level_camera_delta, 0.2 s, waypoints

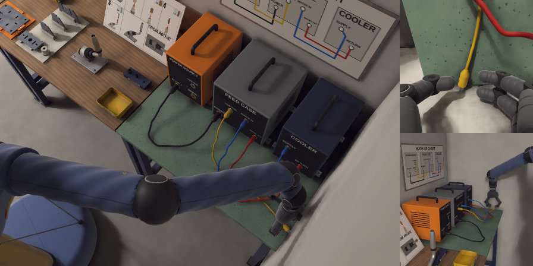R 308 1424 337, 7 99 -8, 69 1 72, 36, tips 0 -30 158, 15 28 160, -15 28 160. Base. Camera 2281, -1 90 45, 100 1 0

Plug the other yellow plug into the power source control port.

R499514499500500500501t500500500i500500500m500500500 B500500500
